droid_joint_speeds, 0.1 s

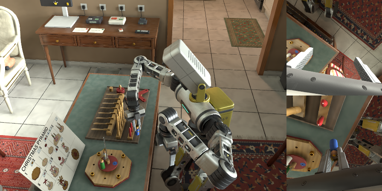R joints 97 64 -104 130 95 -70 -32, 325 -177 940, -3 25 -97, -99 -10 0, 17. L joints 117 60 -80 121 -59 111 -112, 311 229 1150, 0 0 -100, 0 100 0, 110. Torso joints 415. Base. Camera 657 1003 2097, -24 -76 -60, -95 32 -2

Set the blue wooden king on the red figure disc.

[0.17, -0.94, -0.10, -0.62, -0.10, 0.24, 1.43, 1.00, 0.01, -0.01, 0.00, -0.01, 0.01, 0.01, 0.00, 0.00, -0.005, 0.000, 0.000, 0.00]
